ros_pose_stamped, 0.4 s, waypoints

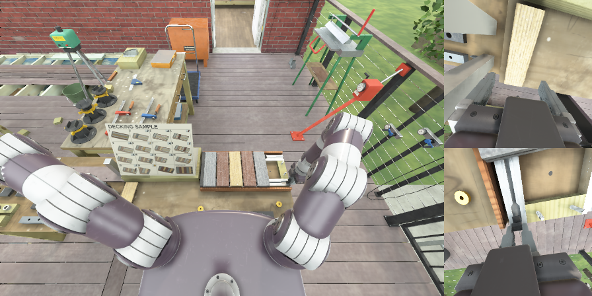R 369 -383 66, 0 0 -100, 100 1 0, 19. L 227 510 121, 0 0 -100, 3 -100 0, 94. Base. Head 0 55. Camera 10 1 881, 58 0 -82, 0 -100 0
right_pose: {position: {x: 0.3685, y: -0.3829, z: 0.0656}, orientation: {x: 0.703, y: 0.711, z: 0.000, w: 0.002}}
right_gripper: {position: 0.0188}
left_pose: {position: {x: 0.2266, y: 0.5100, z: 0.1209}, orientation: {x: -1.000, y: -0.015, z: -0.001, w: 0.001}}
left_gripper: {position: 0.0938}
base: {forward: 0.0000, left: 0.0000, turn_left: 0.000}
head: {pan: 0.000, tilt: 0.958}

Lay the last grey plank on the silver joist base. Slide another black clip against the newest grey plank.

right_pose: {position: {x: 0.3706, y: -0.3739, z: 0.0580}, orientation: {x: 0.703, y: 0.711, z: 0.000, w: 0.002}}
right_gripper: {position: 0.0000}
base: {forward: -0.0002, left: 0.0001, turn_left: 0.000}
head: {pan: -0.001, tilt: 0.958}
